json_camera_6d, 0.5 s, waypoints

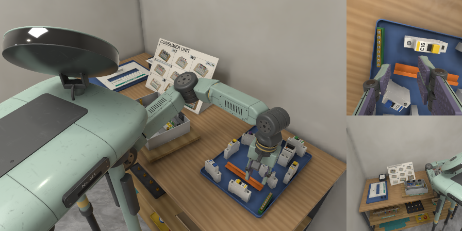R 289 208 862, 3 78 63, -82 -34 46, 40. Base. Camera 829, -4 -78 -63
{"arm": {"position": [0.289, 0.208, 0.862], "rotation": [-0.577, 0.527, -0.624, -0.816, -0.343, 0.465], "gripper": 0.040}, "base": [0.000, 0.000, 0.000]}

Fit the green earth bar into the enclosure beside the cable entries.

{"arm": {"position": [0.324, 0.259, 0.847], "rotation": [-0.663, 0.489, -0.567, -0.747, -0.394, 0.535], "gripper": 0.040}, "base": [0.000, 0.000, 0.000]}
